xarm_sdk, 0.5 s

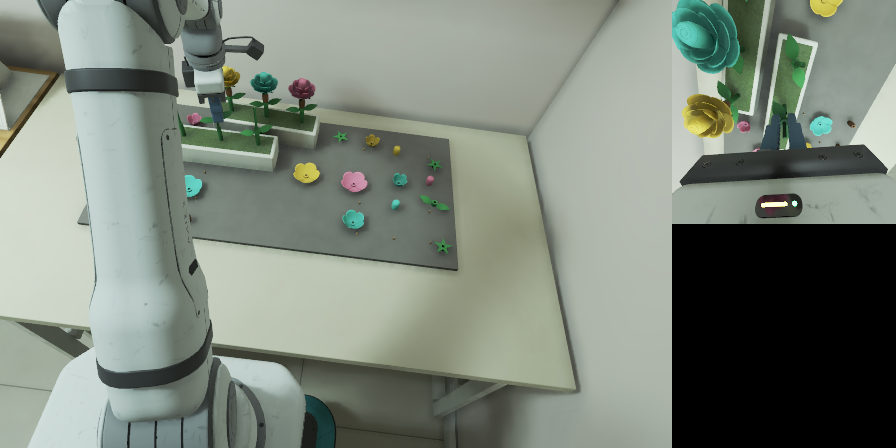R 629 117 135, 0 0 -100, -96 -29 0, 11. Base. Camera 13 -130 738, 54 -2 -84, 9 -99 8
arm.set_servo_cartesian([629.5, 117.1, 134.8, 179.9, 0.3, -73.0])
arm.set_gripper_position(84)
base.move(0.0, 0.0, 0.0)

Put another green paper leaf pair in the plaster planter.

arm.set_servo_cartesian([629.8, 117.3, 111.8, 179.8, 0.3, -72.8])
arm.set_gripper_position(67)
base.move(0.1, 0.0, 0.0)
